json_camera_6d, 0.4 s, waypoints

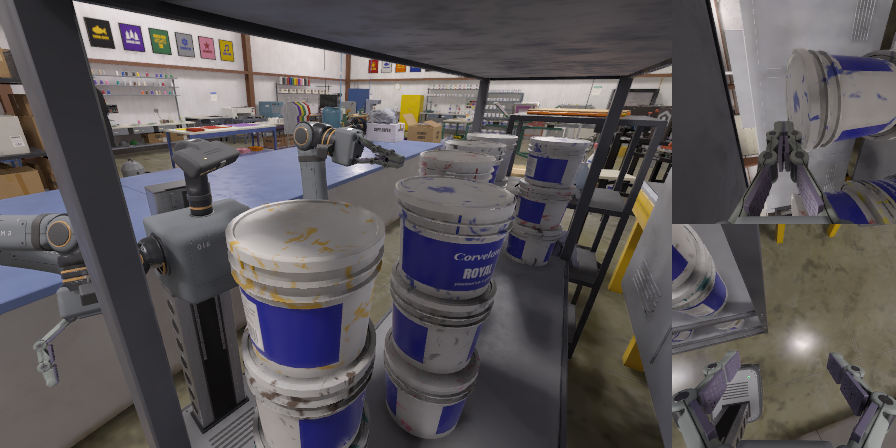R -388 240 509, 19 98 -3, -77 12 -63, 106. L 124 -133 643, 82 36 -45, -13 88 46, 0. Camera 1557, 1 -92 -39
{"right": {"position": [-0.388, 0.240, 0.509], "rotation": [0.612, -0.143, -0.778, -0.769, 0.125, -0.627], "gripper": 0.106}, "left": {"position": [0.124, -0.133, 0.643], "rotation": [-0.562, 0.315, -0.765, -0.132, 0.879, 0.458], "gripper": 0.000}}

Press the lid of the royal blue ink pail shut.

{"right": {"position": [-0.387, 0.240, 0.509], "rotation": [0.612, -0.143, -0.778, -0.769, 0.124, -0.628], "gripper": 0.106}, "left": {"position": [0.199, -0.105, 0.597], "rotation": [-0.568, 0.314, -0.760, -0.323, 0.765, 0.557], "gripper": 0.000}}
